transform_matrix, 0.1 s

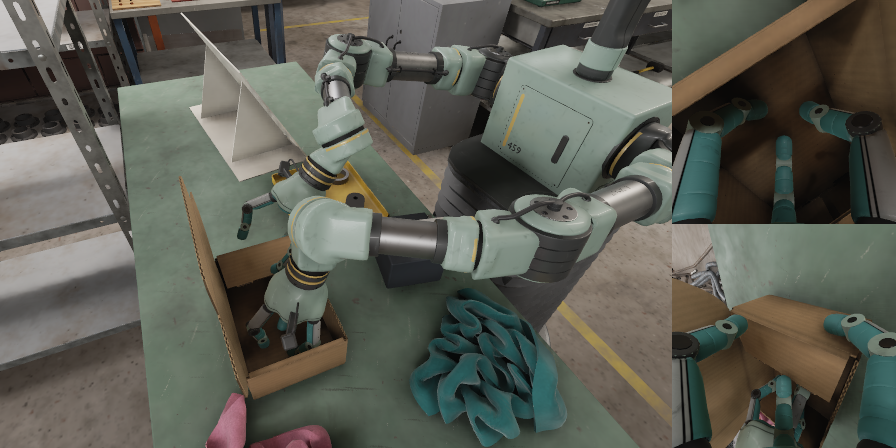R 680 -65 944, 61 -2 -79, -65 56 -51, 83, tips 0 -47 146, 43 26 146, -45 26 146. L 722 76 882, 32 -3 -95, 94 -7 32, 37, tips 0 26 147, 24 -13 147, -24 -14 147. Base. Camera 809 388 1460, -36 -61 -71, -87 49 3
right matrix: -0.456 -0.650 0.608 0.680 -0.826 0.563 -0.018 -0.065 -0.330 -0.510 -0.794 0.944; gripper: 0.083; thumb: 0.000 -0.047 0.146; index: 0.043 0.026 0.146; middle: -0.045 0.026 0.146
left matrix: 0.076 0.945 0.318 0.722 0.997 -0.071 -0.028 0.076 -0.004 0.319 -0.948 0.882; gripper: 0.037; thumb: 0.000 0.026 0.147; index: 0.024 -0.013 0.147; middle: -0.024 -0.014 0.147
base: 0.000 0.000 0.000

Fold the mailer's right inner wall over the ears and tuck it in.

right matrix: -0.504 -0.646 0.574 0.679 -0.825 0.556 -0.099 -0.066 -0.255 -0.523 -0.813 0.921; gripper: 0.078; thumb: 0.000 -0.044 0.146; index: 0.043 0.025 0.146; middle: -0.040 0.024 0.147
left matrix: 0.069 0.948 0.311 0.721 0.998 -0.067 -0.018 0.076 0.004 0.311 -0.950 0.862; gripper: 0.062; index: 0.033 -0.028 0.151; middle: -0.038 -0.027 0.152
